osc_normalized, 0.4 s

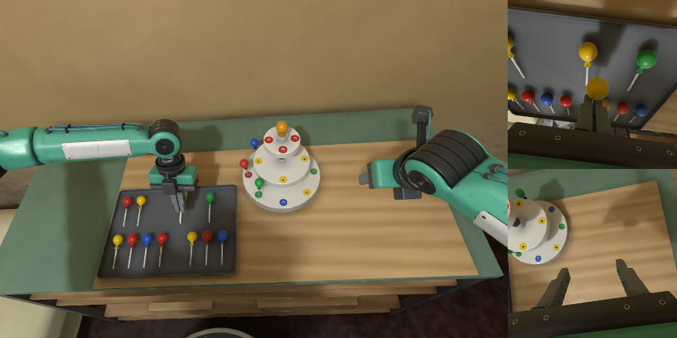R 612 -276 243, 41 14 -90, 33 -94 0, 70. L 494 184 76, -37 -8 -93, 26 -97 -2, 2. Base. Camera 246 -154 763, 51 22 -83, 31 -95 -7

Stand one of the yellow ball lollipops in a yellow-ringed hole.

[0.000, 0.000, 0.000, 0.000, 0.000, 0.000, -0.28, 0.024, -0.274, 0.011, 0.072, -0.239, -0.108, 1.00, 0.000, 0.000, 0.000]
